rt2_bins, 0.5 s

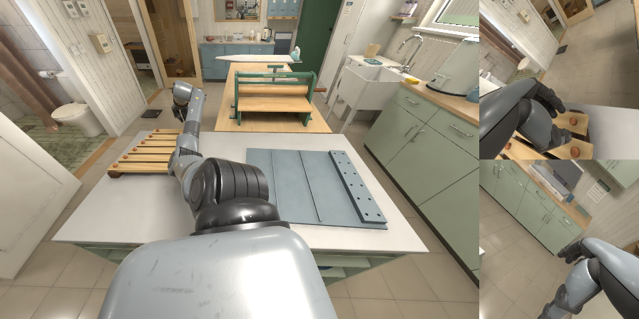R 585 -68 337, 0 0 -100, 100 0 0, 96, tips 17 -13 122, 29 106 123, 6 107 125, -18 107 121. L -139 870 126, 2 0 -100, 57 -82 1, 30, tips 17 -23 123, 25 -68 125, 6 -70 124, -13 -40 66. Base. Head 83 45. Camera 60 81 585, 9 70 -70, 99 -12 0

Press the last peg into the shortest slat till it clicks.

0 128 128 128 128 128 128 0 128 128 128 128 128 128 128 128 128 128 128 128 151 59 170 127 128 128 159 128 128 128 128 128 128 128 128 128 128 128 128 128 128 128 128 128
